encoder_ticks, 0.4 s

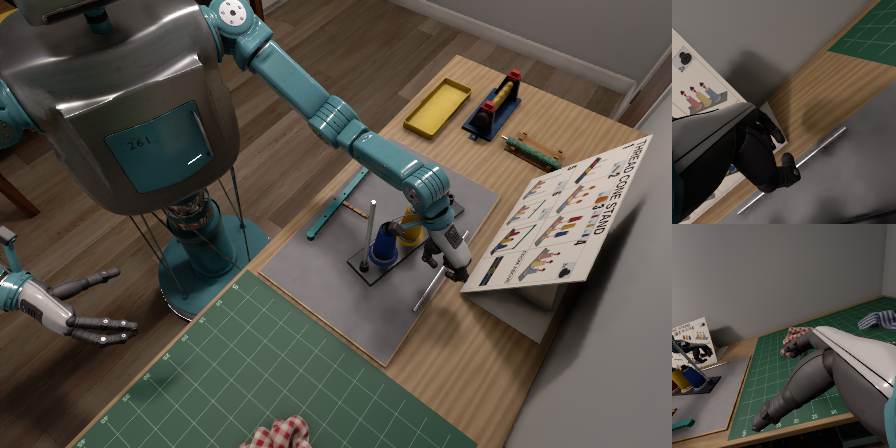R joints 5 64 2 132 75 -40 64, 448 -205 209, 10 86 -50, 99 -12 0, 96, tips 15 -12 123, 21 106 124, 4 106 125. L joints 63 20 -17 53 19 -71 17, 696 351 68, -3 -5 -100, -96 -27 4, 10, tips 17 -30 106, 18 -65 107, 6 -44 74. Torso joints 285. Base. Camera 878 -73 860, -44 33 -84, 59 81 1
2103,2774,2068,3549,2899,1597,2782,96,15,-12,123,21,106,124,4,106,125,2768,2277,1858,2647,2259,1242,2242,10,17,-30,106,18,-65,107,6,-44,74,285,0,0,2048

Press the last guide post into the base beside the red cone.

2103,2774,2068,3549,2899,1597,2781,96,15,-12,123,21,106,124,4,106,125,2765,2266,1865,2619,2261,1257,2253,10,17,-30,106,17,-64,107,6,-44,74,285,0,0,2048
